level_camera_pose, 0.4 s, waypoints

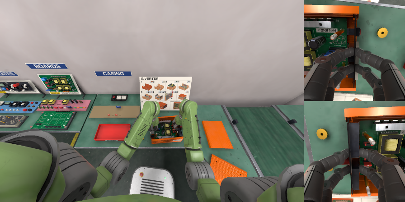R 199 708 315, 0 100 0, -100 0 -8, 10, tips 18 -13 146, 18 14 146, -18 14 146, -18 -12 146. L -4 698 301, 0 100 0, -100 0 -8, 0, tips 18 6 146, 18 -6 146, -18 -5 146, -18 6 146. Base. Head 7 52. Camera 1598, 0 79 62, 100 0 0
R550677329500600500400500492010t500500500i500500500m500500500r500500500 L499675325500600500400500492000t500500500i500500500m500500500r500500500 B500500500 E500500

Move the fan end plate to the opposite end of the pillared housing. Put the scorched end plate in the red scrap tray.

R550676329500600500400500492000t500530482i500458470m500456470r500542470 L499673325500600500400500492001t500472481i500540468m500539469r500460467
